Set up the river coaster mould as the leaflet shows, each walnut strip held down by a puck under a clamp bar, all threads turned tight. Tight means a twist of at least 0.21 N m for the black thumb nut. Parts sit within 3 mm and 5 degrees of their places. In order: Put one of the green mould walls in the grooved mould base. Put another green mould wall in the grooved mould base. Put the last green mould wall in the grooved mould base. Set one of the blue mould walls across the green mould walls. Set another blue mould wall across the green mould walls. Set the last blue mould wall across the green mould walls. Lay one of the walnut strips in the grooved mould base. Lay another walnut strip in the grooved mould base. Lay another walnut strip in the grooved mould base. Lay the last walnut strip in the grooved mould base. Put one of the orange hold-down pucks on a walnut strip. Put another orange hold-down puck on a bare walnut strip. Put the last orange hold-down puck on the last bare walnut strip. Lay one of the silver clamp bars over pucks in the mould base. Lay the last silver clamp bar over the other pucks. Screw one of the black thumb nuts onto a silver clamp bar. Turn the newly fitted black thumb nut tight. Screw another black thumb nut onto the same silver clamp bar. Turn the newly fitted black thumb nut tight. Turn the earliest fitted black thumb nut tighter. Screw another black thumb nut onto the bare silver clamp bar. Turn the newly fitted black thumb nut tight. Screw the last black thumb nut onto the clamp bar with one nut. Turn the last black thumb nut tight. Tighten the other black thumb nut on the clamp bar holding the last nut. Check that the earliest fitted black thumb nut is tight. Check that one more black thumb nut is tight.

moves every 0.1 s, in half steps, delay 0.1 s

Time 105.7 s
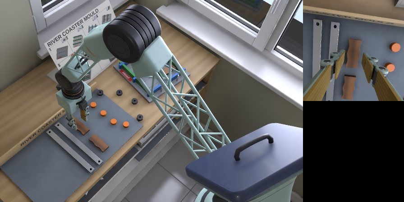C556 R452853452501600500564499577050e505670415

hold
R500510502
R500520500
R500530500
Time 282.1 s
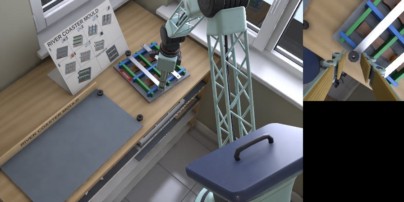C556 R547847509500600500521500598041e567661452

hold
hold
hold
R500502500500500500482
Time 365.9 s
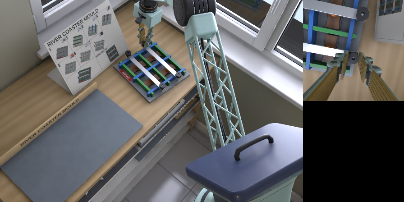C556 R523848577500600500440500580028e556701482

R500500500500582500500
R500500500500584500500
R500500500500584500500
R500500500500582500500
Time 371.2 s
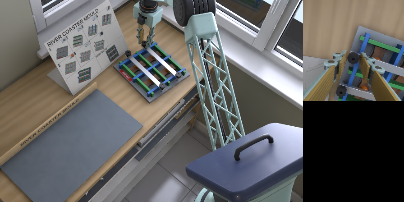C556 R523848577500600500589500453038e556701482

R498500500500418500500
R498500500500418500500
R500500500500418500500
R500500500500418500500
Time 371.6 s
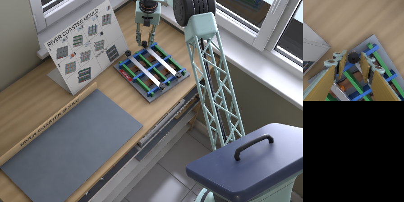C556 R523848577500600500600500505038e556701482

R500500500500418500500
R500500500500418500500
R500500500500418500500
R500500500500416500500
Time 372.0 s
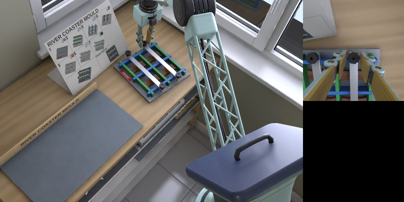C556 R523848577500600500574500568038e556701482

R500500500500416500500
R500500500500418500500
R500500500500418500500
R500500500500418500500
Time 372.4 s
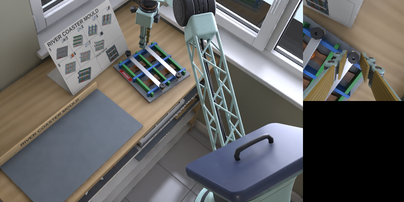C556 R523848577500600500521500598038e556701482

R500500500500418500500
R500500500500418500500
R500500500500418500500
R500500500500418502500
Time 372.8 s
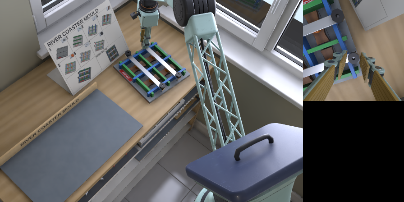C556 R523848577500600500461500592038e556701482

R500500500500416502500
R502500500500416500500
R500500500500418500500
R500500500500420500500
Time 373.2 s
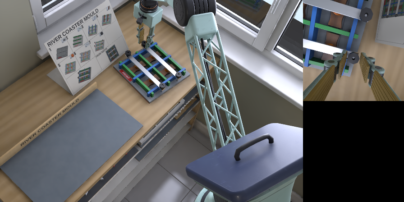C556 R523848577500600500415500552038e556701482

R500500500500442500500
R500500500500474500500
hold
hold
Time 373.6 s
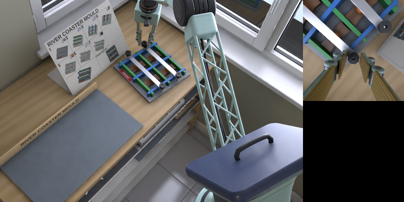C556 R523848577500600500402500520038e556701482

R500500500500502500485
hold
hold
hold
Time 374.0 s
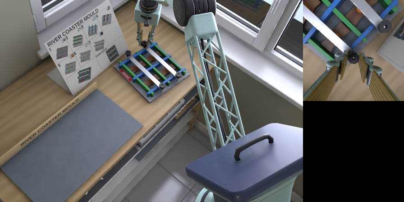C556 R523848577500600500402500521029e556701482

hold
R500500500500524500492
R500500500500558500500
R500500500500578500500
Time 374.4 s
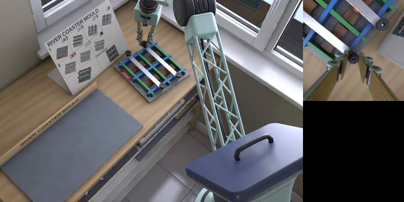C556 R523848577500600500408500540029e556701482

R500500500500584500500
R500500500500584500500
R500500500500582500500
R500500500500582500500
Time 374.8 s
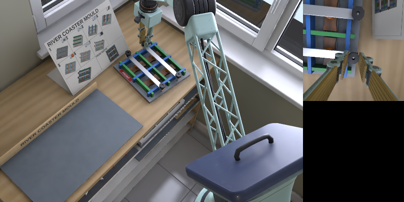C556 R523848577500600500448500585029e556701482

R500500500500584500500
R500500500500584500500
R500500500500582500500
R500500500500582500500
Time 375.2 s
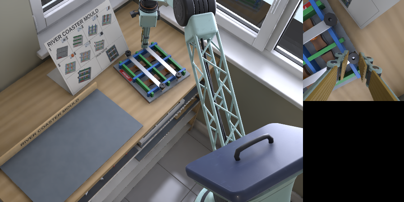C556 R523848577500600500507500600029e556701482

R500500500500582500500
R500500500500582500500
R500500500500584500500
R500500500500584500500
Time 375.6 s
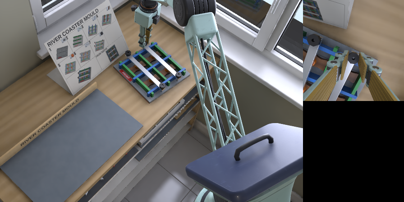C556 R523848577500600500564500577029e556701482

R500500500500582500500
R500500500500582500500
R500500500500584500500
R502500500500584500500
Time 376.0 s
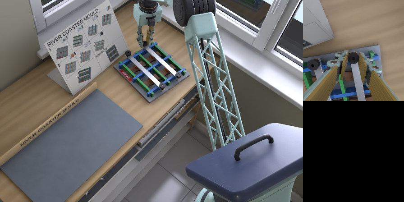C556 R523848577500600500597500526029e556701482

R502500500500582500500
R500500500500582500500
R500500500500582500500
R500500500500584500500
